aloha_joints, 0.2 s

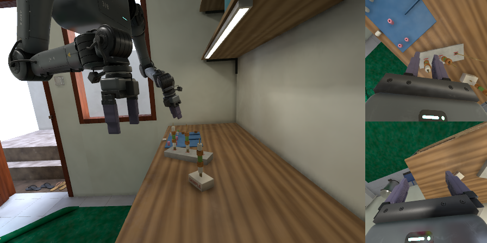R joints -33 -5 9 131 5 -98 -15, 239 -290 298, 0 0 -100, 0 100 0, 94. L joints -10 41 -48 118 1 -84 -74, 263 218 223, 20 23 -95, 76 -65 0, 33. Torso joints 734. Base. Camera 488 -696 394, -20 96 -21, 98 20 -6
[-0.183, 0.710, -0.837, 2.059, 0.014, -1.474, -1.300, 0.35, -0.569, -0.084, 0.150, 2.291, 0.082, -1.716, -0.255, 1.00, 0.734, 0.000, 0.000, 0.000]

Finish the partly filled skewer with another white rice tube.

[-0.287, 0.792, -0.784, 2.049, 0.079, -1.362, -1.332, 0.35, -0.571, -0.083, 0.150, 2.291, 0.081, -1.715, -0.253, 1.00, 0.734, 0.000, 0.000, 0.000]
